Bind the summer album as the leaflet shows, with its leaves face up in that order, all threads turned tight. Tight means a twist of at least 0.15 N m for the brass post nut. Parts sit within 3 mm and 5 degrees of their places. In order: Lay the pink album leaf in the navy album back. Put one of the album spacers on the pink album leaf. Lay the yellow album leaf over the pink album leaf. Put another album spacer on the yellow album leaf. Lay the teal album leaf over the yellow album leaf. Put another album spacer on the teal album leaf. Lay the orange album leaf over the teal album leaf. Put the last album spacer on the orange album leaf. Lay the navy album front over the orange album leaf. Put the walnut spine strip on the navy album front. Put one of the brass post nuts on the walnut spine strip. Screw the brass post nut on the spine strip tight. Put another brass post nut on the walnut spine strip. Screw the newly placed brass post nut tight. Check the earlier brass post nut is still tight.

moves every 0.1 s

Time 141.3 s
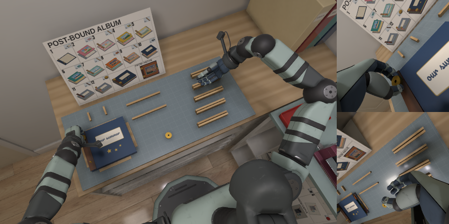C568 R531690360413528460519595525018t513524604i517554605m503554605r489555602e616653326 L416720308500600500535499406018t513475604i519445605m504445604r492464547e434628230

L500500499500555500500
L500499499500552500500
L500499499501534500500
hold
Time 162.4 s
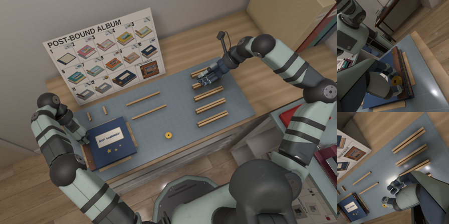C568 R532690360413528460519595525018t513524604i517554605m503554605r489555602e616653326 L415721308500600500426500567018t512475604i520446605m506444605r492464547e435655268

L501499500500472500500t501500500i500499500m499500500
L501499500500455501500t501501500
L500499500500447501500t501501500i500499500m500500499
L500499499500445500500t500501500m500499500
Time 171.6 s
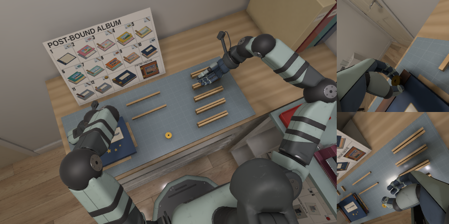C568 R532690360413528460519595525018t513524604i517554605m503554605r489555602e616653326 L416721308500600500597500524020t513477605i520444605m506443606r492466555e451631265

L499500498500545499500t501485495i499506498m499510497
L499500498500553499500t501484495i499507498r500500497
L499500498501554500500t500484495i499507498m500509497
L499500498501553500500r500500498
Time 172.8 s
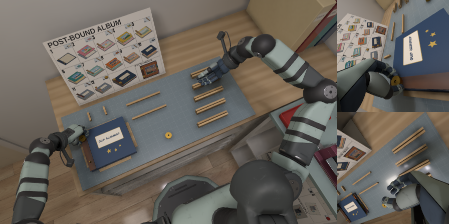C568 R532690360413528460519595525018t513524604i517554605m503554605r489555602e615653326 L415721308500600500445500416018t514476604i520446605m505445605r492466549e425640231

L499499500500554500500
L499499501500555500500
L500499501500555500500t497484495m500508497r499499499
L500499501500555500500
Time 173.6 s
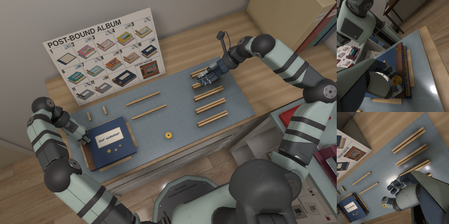C568 R531690360413528460519595525018t513524604i517554605m503554605r489555602e616653326 L415721308501600501420500560018t513475604i520445605m506444606r491464547e434654266

L502499500499513501500
L501499499500503500500
Lt497486495
Lt498488496i500505499m500508497
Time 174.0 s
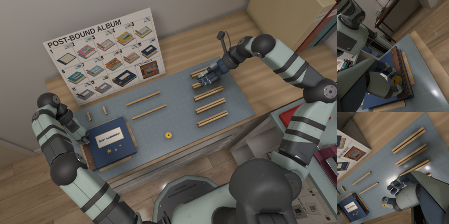C568 R531690360413528460519595525018t513524604i517554605m503554605r489555602e616653326 L415721308501600500428500569018t512475604i520445605m506444606r491464547e436654268

L502499500500496501500t499496499i500502500m500503499
L501499500500491501500t501500500i500499500m499500500
L501499500500474500500t501500500m500499500
L501499499500456500500t501501500i499499500
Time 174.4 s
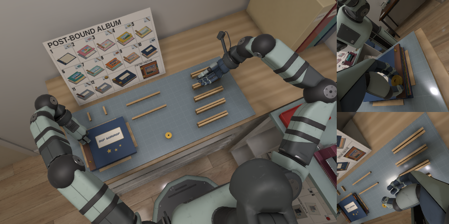C568 R532690360413528460519595525018t513524604i517554605m503554605r489555602e616653326 L415721309500600500415500553021t512476604i520443605m505442606r491464547e434653265

L500499498500447500500t500501500i499500500m500499500
L500499498500446500500t500503500i499498500m500498500
L500499498500446500500t500504500i500497500m500497500
L500499498500446500500
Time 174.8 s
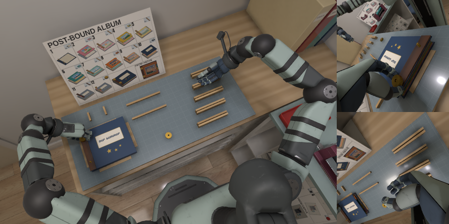C568 R532690360413528460519595525018t513524604i517554605m503554605r489555602e616653326 L415721308500600500403500474026t512479604i519441605m506441606r491464547e427645248

L500499499500447500500
L501499499500447500500r500501504e494489457
L501500499500446501500t500501500i500501500r501502505
L500499499500446501500m500500499r501502506
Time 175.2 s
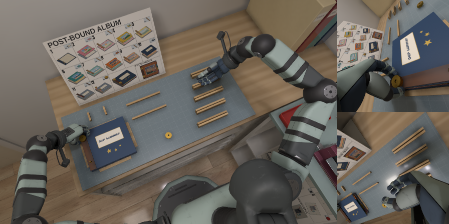C568 R532690360413528460519595525018t513524604i517554605m503554605r489555602e616653326 L415722308500600500453500412029t512481604i520439605m506438606r491465550e425639229

L499499499500446501500
L498500500500446501500m498504498e507489496
L495500500500446501500m497507498
L492500499500446502500m496509498
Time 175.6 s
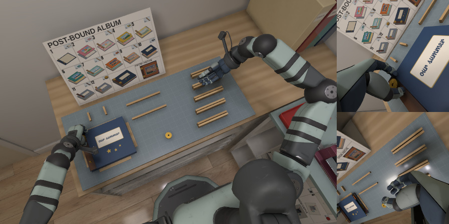C568 R533690360412528460519595525018t513524604i517554605m503554605r489555602e616653326 L418721309501600500531499405031t512481604i520440605m509435606r492466553e428634226

L492501498499447502500m495508498r500500501e517488539
L499500500500449501500i500499500m499501500e518495547
L502499500501464501500m500498501r500500502
L503499501500485501500
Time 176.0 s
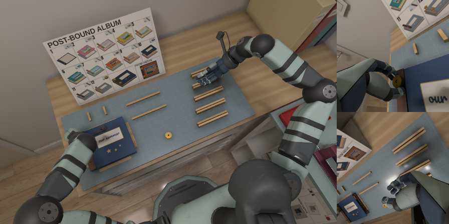C568 R531690360413528460519595525018t513524604i517554605m503554605r489555602e615653326 L415721308500600500585500448028t512481604i520440605m505441605r492466554e435630241

hold
hold
hold
hold
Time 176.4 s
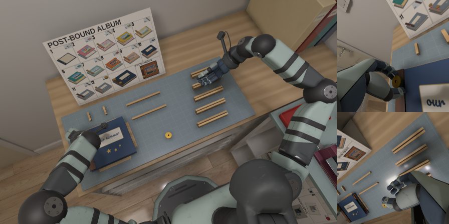C568 R532690360413528460519595525018t513524604i517554605m503554605r489555602e616653326 L415721308500600500587500450029t512481604i520439605m505440605r492466555e436630243

hold
L502499499
hold
hold
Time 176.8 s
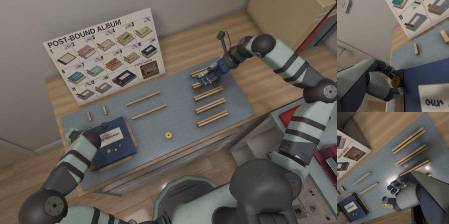C568 R532690360413528460519595525018t513524604i517554605m503554605r489555602e616653326 L416721308500600500587500450029t512481604i520439605m505440605r492466555e436630243

Li500501500m500501500
Lt500496500i500505500m500505500
L500500499
L500500499501501499500t500496500i500505500m500505500
L500500498501504499500t500496500i500504500m500501500
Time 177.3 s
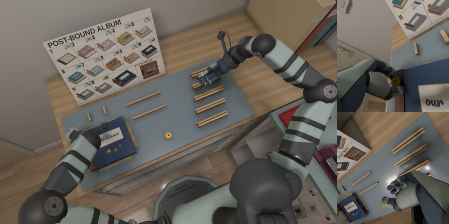C568 R532690360413528460519595525018t513524604i517554605m503554605r489555602e616653326 L416721308500600500586500450022t512478604i520444606m505443606r492466555e436630243

L500499498500510500500
L500500498500526500500i500503499m500504498
L500500499500543500500t501489497i499507498m500508497r500499498e477513459
L499499498500550500500t502482494i499510497m500511496r500500497
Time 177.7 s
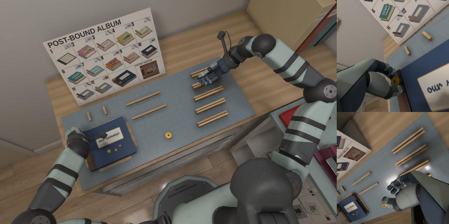C568 R532690360413528460519595525018t513524604i517554605m503554605r489555602e616653326 L416721308500600499561499421019t513477605i520446605m505444605r492466555e430633231

L499499498501552500500t501480493
L499499499501553500500t500480493i498511497m499511496r500500498
L499499500501554500500r500500498
L499499500500554500500r500500498
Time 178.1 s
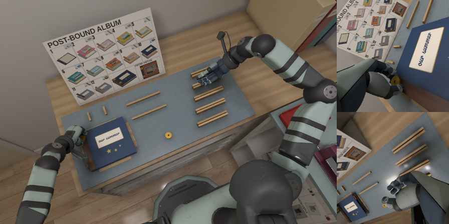C568 R532689360413528460519595525018t513524604i517554605m503554605r489555602e616653326 L416722308500600500486500401017t514476604i520447605m505446605r492466552e424640222

L498499500500554500500t499481493i499510496r500500498
L499499500500555499500t499483494i499509497m501509497r500500498
L499499500500555499500t498484495m501508497r500500498
L499499501501555500500i498508497r500499498
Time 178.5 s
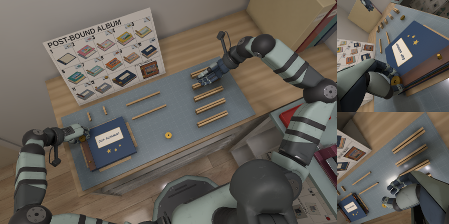C568 R531690360413528460519595525018t513524604i517554605m503554605r489555602e616653326 L415722308500600500417500444017t515476604i520447605m505445605r492466549e425643239

L500499500501554500500t497485495
L501499500500554500500t497486495
L501499501500555500500t497485495r499499499
L501499501500555500500t497483494i499509497
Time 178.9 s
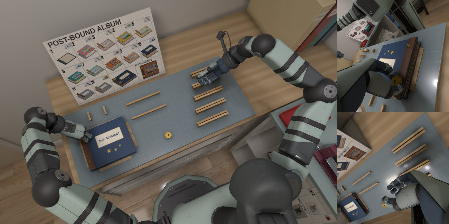C568 R531690360413528460519595525018t513524604i517554605m503554605r489555602e616653326 L415722308501600501403500523017t515476604i520446605m506445605r492465548e430650259

L502499500500553501500t497481494i499511497m499510496
L502498500500536501500t497481493r500499499
L502498500499514500500t496481493
hold
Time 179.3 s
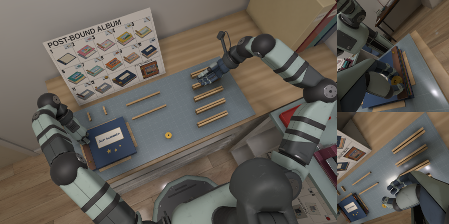C568 R532690360413528460519595525018t513524604i517554605m503554605r489555602e616653326 L415721308500600500427500568017t516475604i520446606m505446605r491464547e436654268

L501499500500501500500t494483494i498510497
hold
Lt495487495i499508497m500507497
Lt497494498i500504499m500503499
L501499500500500501500t501500500i501500500m500499500
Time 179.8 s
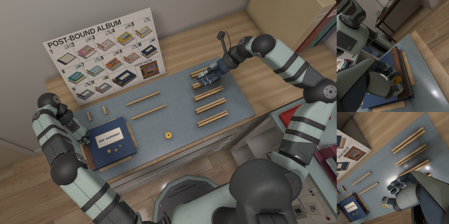C568 R532690360413528460519595525018t513524604i517554605m503554605r489555602e616653326 L415721308501600500427501569017t516475604i520446605m504446605r491464546e436654269

L501498499500498501500t500501500
L501499499500494500500i500499500
L501499499501480500500t499501500m500499500
L500500499501463500500t499502500i499498500m500498500
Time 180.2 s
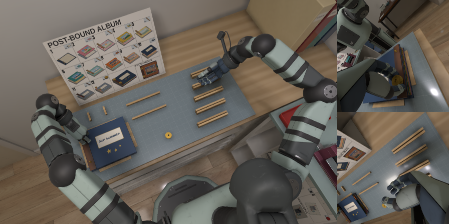C568 R532690360413528460519595525018t513524604i517554605m503554605r489555602e616653326 L415721309500600500422500562021t517477604i521444606m504444606r491464546e435653266

L500500498500453500500t498506500i499493500m500493500r500501502
L500499497500452500500t498506500i499493499m501495500r500502505
L501499498500468500500t497504500r500502506
L501499499500488500500i500499499r500502505
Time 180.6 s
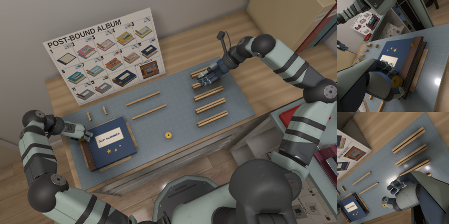C568 R531689360413528460519595525018t513524604i517554605m503554605r489555602e616653326 L415721308500600500400500498033t514483604i520437605m505438606r491466551e428648253

Li500501500r500501504
hold
Lr500500502
Li500501500
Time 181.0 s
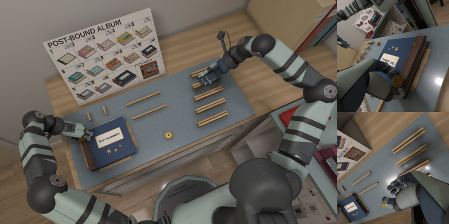C568 R532690360413528460519595525018t513524604i517554605m503554605r489555602e616653326 L415721309500600500400500496033t513483604i520438605m505438606r491467554e428648253

hold
L501498497
hold
hold
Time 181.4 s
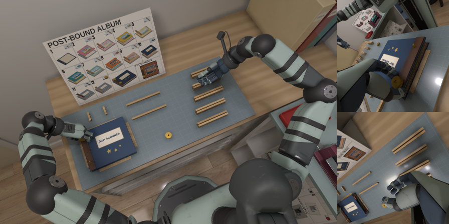C568 R532690360413528460519595525018t513524604i517554605m503554605r489555602e616653326 L415721308500600500400500496032t513483604i520438605m505438606r491466555e428647253

hold
L500500499t500498500i500502500m500504499
Lt500494500i500506500m500506499
Lt500491500i500509500
Lt499496500i500504500m500504500
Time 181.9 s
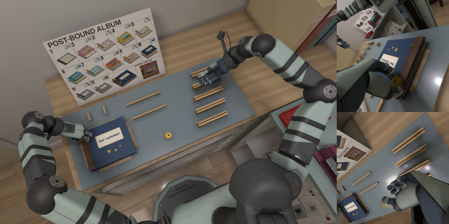C568 R532690360413528460519595525018t513524604i517554605m503554605r489555602e616653326 L415721308500600500400500496022t513478604i520444605m505443605r491466555e428647253

L501499499t499497500i500502500m500499500
L501499499500501500500t500495498i499503499m500503499
L500499499500503500500t502482494i499509497m500509497r500499498
L500499499500506500500t503471488i498515495m499515494r500500497
L501499499500511500500t504470486i498516494m499515493
